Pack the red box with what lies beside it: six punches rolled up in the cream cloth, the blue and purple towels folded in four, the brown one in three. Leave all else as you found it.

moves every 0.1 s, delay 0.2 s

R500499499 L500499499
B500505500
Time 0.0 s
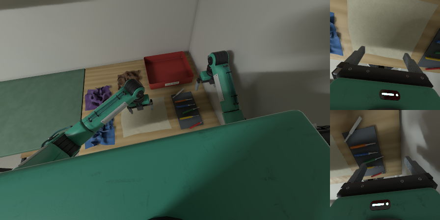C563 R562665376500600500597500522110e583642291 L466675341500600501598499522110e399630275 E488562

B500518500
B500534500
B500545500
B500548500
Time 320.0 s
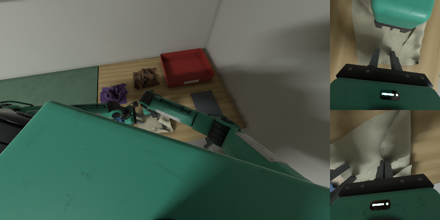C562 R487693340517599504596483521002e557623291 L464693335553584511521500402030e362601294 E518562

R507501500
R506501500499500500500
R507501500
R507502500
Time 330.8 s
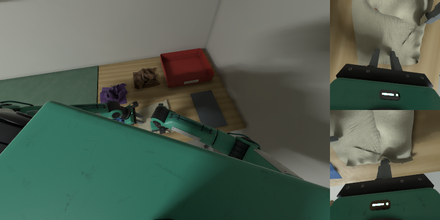C562 R494691314500600500598500521000e579635275 L464693335553584511521500402030e362601294 E518562

R491500493
R492499493e494500503
R493499494
R494498495
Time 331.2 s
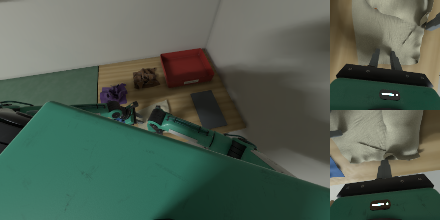C562 R490691311500600500598500521000e576636274 L464693335553584511521500402030e362601294 E518562

hold
hold
hold
hold
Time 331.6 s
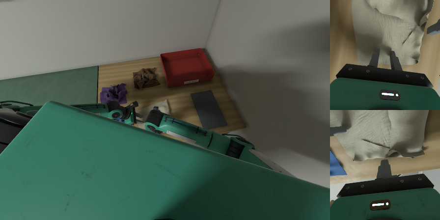C562 R488690310500600500598500521000e574636275 L464693335553584511521500402030e362601294 E518562

hold
hold
R501500500
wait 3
L500499499499500502500
L500498499499500505503
L500495501499500507500
L499493502498500509500
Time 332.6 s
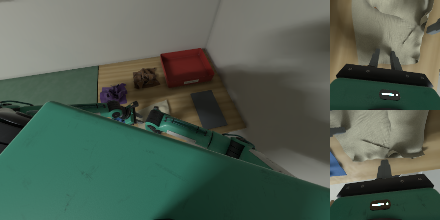C562 R488690310500600500598500521000e574636275 L464693335551585510521499402031e362601294 E518562

L498491503498500510500
L497492503498500511505
L495493505498500512500
L494495507497500512503
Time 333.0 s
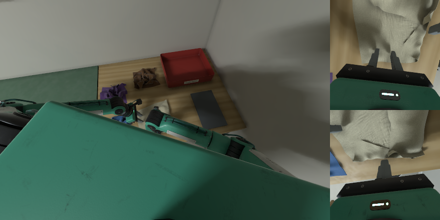C562 R488690310500600500598500521000e574636275 L463690336539592508521500402038e364602296 E518562

L494497508497500512500
L494499507498500512500
L495500507498500512500
L495500506498500511504
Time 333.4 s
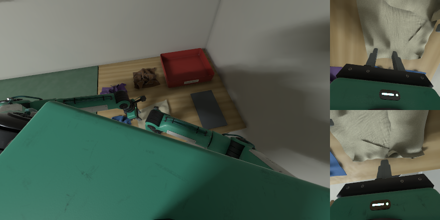C562 R488690310500600500598500521000e574636275 L461689339525597505521499402041e367604300 E518562

L495501506498500510500
L495501505498500509500
L496501504498500508500
L498501504499500506500
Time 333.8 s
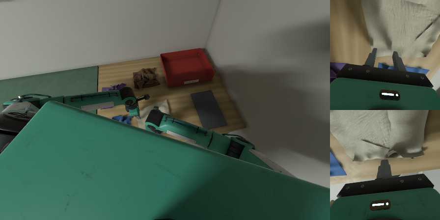C562 R488690310500600500598500521000e574636275 L458689342507600501521499402045e372607305 E518562

L499500501500500504500
hold
hold
hold
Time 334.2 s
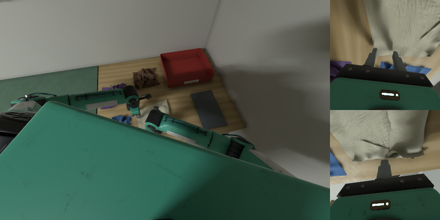C562 R488690310500600500598500521000e574636275 L457690344500600500521500402045e375609307 E518562

L501503499
L501506498
L501507498500500499500
L500506498
L500504498
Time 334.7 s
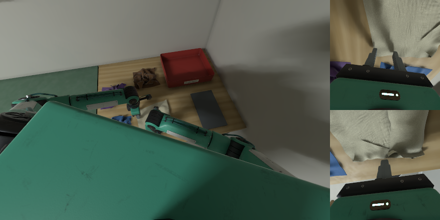C562 R488690310500600500598500521000e574636275 L457691344500600500521500402045e376610307 E518562

hold
hold
hold
hold
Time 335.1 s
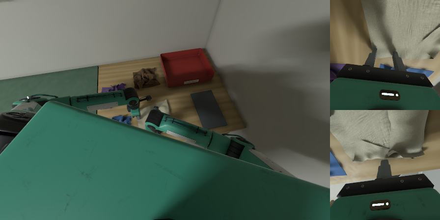C562 R488690310500600500598500521000e574636275 L457693343501600500521500402045e376610306 E518562

L501501499
L501502499
L500502499
L500502499
L500503499
L500502499500500500494
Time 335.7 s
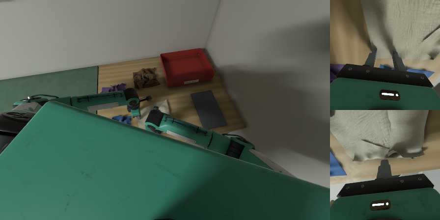C562 R488690310500600500598500521000e574636275 L457694343501600500521500402045e376610306 E518562

hold
hold
R500499499
L500502499500500500493
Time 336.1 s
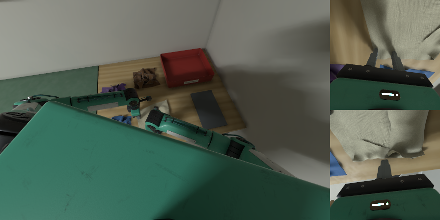C562 R488691310500600500598500521000e574636275 L457694344501600500521500402039e376611306 E518562

hold
hold
hold
L500502499500500501494
hold
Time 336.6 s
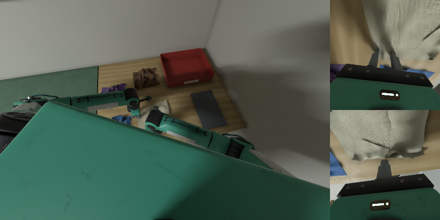C562 R488690310500600500598500521000e574636275 L457694344501600500521500402032e376610306 E518562

hold
hold
L500502498499500500493
hold
L500502499500500500500
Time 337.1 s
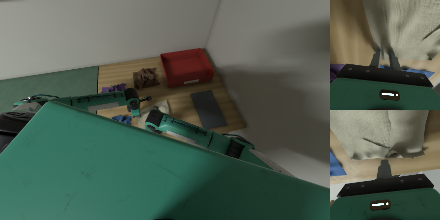C562 R488690310500600500598500521000e574636275 L457694344500600500521500402026e376611307 E518562

hold
L500502498500500500493
hold
hold
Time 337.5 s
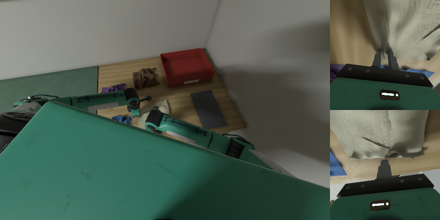C562 R488690310500600500598500521000e574636275 L457694344500600500521500402012e376611307 E518562

hold
L500502498500500500496
hold
L499502498500500500497
hold
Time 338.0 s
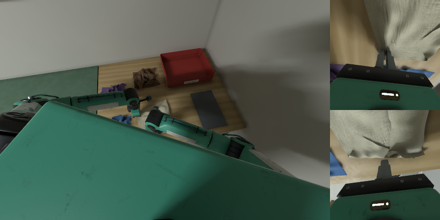C562 R488690310500600500598500521000e574636275 L457694344501600500521500402008e376611306 E518562

hold
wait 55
R500498499 L500502499498500500500
R500496499 L500501499496499500500
R499495499 L500500499494499499500
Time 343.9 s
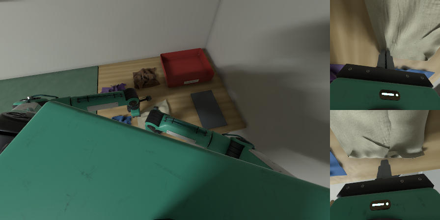C562 R488690310500600500598500521000e574636275 L457694343501600500521500402002e376610306 E518562

R498495498 L500500499493500499500
R497494498500498500500 L500499499492500499500
R497494498500495500500 L500498499491500498500
R497494498500491500500 L501497499491500498500
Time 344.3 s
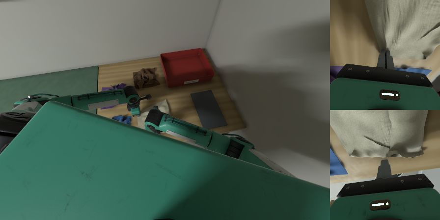C562 R487689310500600500598500521000e574635275 L457694344502600493521492403002e377610307 E518562

R496494498500488500500 L501496499491500498500
R495493499501485500500 L501495499490500498500
R495493499501484500500 L501495500490500498500
R495494498500484500500 L502496500490500498500
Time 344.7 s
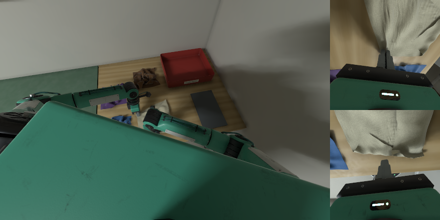C562 R486687309500600500595500533000e573634277 L457693343505598480521479404002e378610309 E518562

R494495498500483500510 L501496499491500498500
R492495499500482500508 L501496499491500498500
R491495499500482500512 L501496500491500498500
R492496499500482500500 L501496500492500498500
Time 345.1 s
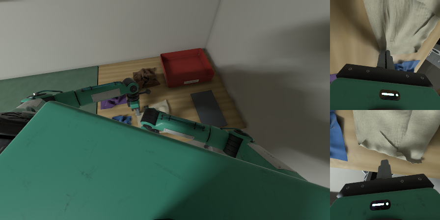C562 R483684309500600501584500555000e572631281 L457692344508594466520465408002e381611311 E518562

R492497499500481500505 L501497499493500498500
R491497500500481500500e493488514 L501497499494500499500
R491498500500481500506 L500497499496500499500
R491499500500481500500 L501498499498500500500
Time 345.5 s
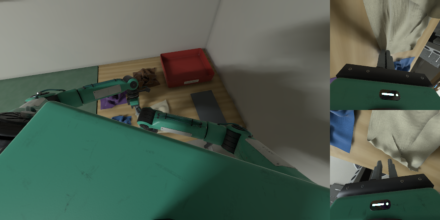C562 R479683309500600501566500575017e570628286 L458690344510588455518453413002e383612313 E518562

R491499499500482500505
R491499500500482500500 L501499499500500500500
R492500501500482500505
R492501501500482500500 L500499499
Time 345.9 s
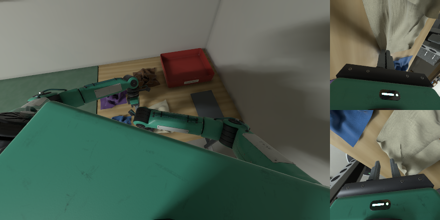C562 R475683309500600500542500591028e567623291 L458690344511586451518450416002e384613313 E518562

R493502501500483500505
R493502501500483500500
R493502500500484500504
R494503501500485500500
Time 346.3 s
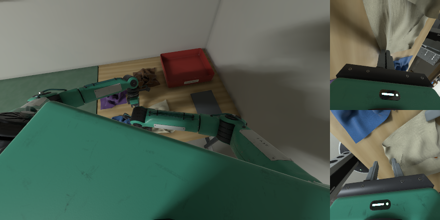C562 R472683310500600500517500599038e563620294 L458690344511586451518450415002e384612313 E518562

R495503501500485500500
R495503501500486500500
R496503501500488500500
R497503501500491500500
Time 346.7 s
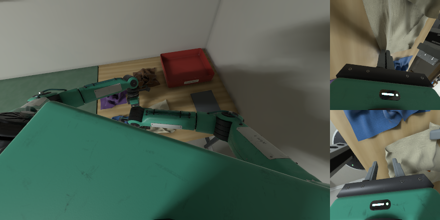C562 R469685311500600500494500600042e560618296 L458690344511586451518450415002e384612313 E518562

R498503501500494500500
R499503501
R499502501
hold
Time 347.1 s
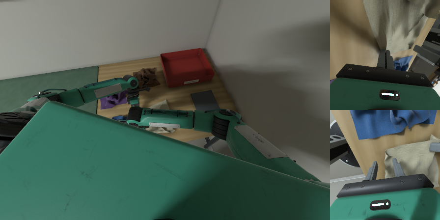C562 R467687312500600500480500598042e558617297 L458690344511586451518450415002e384612313 E518562

hold
hold
R500503499
R500506501
R500509502
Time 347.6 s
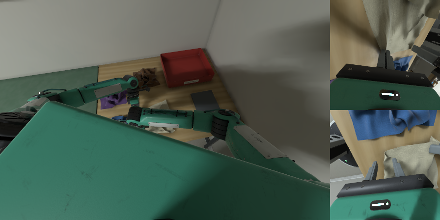C562 R467687312500600500479500598042e557617297 L458690344511586451518450415002e384612313 E518562

R500510502
R500510501
R499507501
R500504501
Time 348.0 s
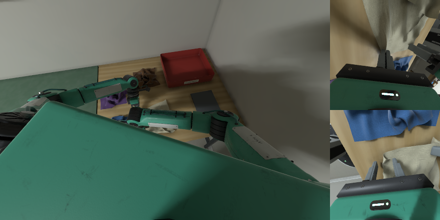C562 R466691313500600500479500598042e556618296 L458690344511586451518450415002e384612313 E518562

hold
hold
hold
hold
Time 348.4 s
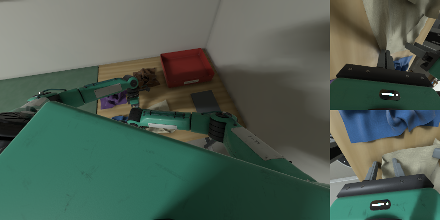C562 R466694314500600500479500598042e555618295 L458690344511586451518450415002e384612313 E518562

R500500499
R500501499
R501502498
hold
R501501499
R500500499501500500494
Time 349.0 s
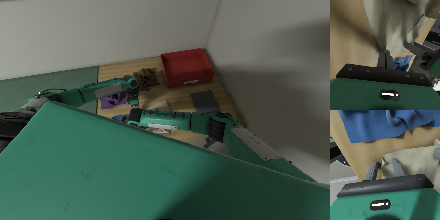C562 R466694314500600500479500598042e555619295 L458690344511586451518450415002e384612313 E518562

R500501499
hold
R501501499
R501502499500500500493
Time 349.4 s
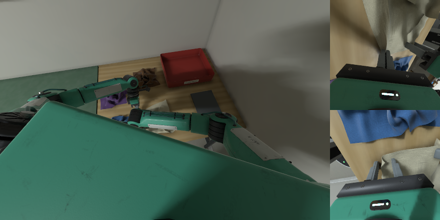C562 R466695314500600501479499598036e555619295 L458690344511586451518450415002e384613313 E518562

hold
hold
R501501498
R501501498499500500492
hold
